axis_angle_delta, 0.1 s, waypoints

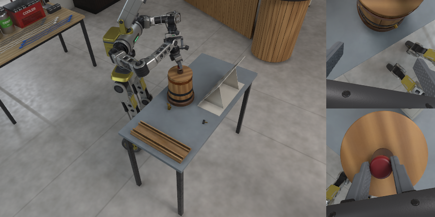R 463 -95 316, 21 14 -97, 56 -83 0, 32. L 383 53 342, 16 -30 -94, -89 -45 -1, 110. Base. Camera 853 -1574 1499, -24 64 -73, 96 29 -6

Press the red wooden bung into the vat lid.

right position: 0.0 0.0 0.0; rotation: 0.41 0.09 0.91 0.4; gripper: 2.2
left position: 0.0 0.0 0.0; rotation: -0.61 -0.79 0.01 0.6
base: 0.0 0.0 0.0
